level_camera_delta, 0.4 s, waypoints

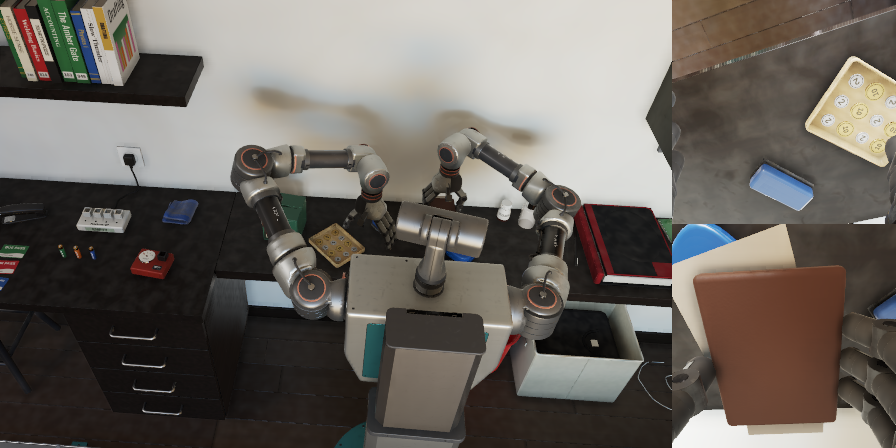R 364 1309 1380, 0 100 0, -100 0 1, 78, tips 0 -53 145, 23 43 147, 0 42 147, -23 42 147. L 125 1293 1249, 1 100 0, -90 1 44, 126, tips 0 76 145, 23 -74 146, 0 -74 146, -23 -74 146. Base. Camera 1476, 1 71 70, 100 -2 0

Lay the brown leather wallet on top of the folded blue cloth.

R464500504500514501485t500513500i500494500m500494500r500494500 L500500500500500500500t500500500i500500500m500500500r500500500 B500500500
